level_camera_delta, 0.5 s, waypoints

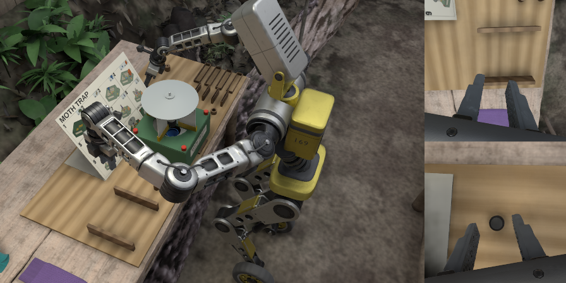R -251 1211 1384, -40 92 6, 14 0 99, 43. L -289 1005 762, 0 100 0, 79 0 -62, 29. Base. Camera 1289, 2 76 65, 100 -3 0

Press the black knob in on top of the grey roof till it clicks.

R500517500500500500500 L500500500 B500500500
